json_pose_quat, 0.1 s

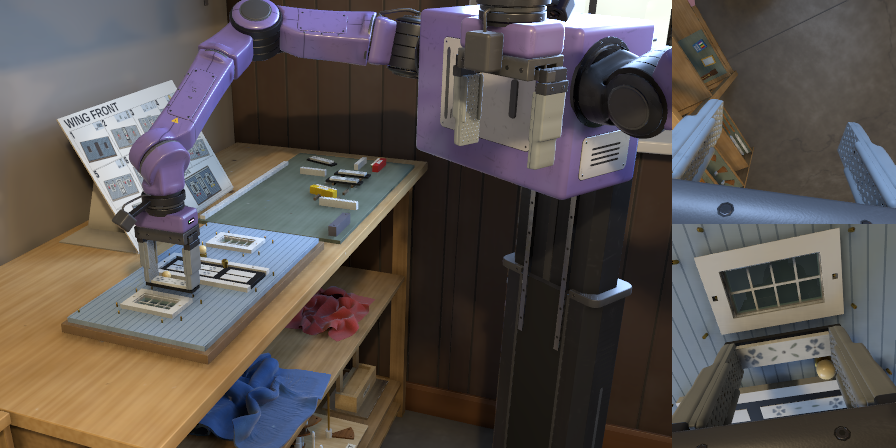R 560 -273 59, 0 0 -100, 57 -82 0, 71. L 401 301 395, 0 0 -100, 0 100 0, 94. Base. Camera 947 816 600, -51 -77 -37, -83 55 -1
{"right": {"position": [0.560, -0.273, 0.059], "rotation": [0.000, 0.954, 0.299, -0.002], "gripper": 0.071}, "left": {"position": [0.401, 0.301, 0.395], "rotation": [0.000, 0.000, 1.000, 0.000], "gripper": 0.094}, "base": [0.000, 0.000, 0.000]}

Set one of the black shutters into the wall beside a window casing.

{"right": {"position": [0.562, -0.273, 0.055], "rotation": [0.000, 0.953, 0.303, -0.002], "gripper": 0.061}}
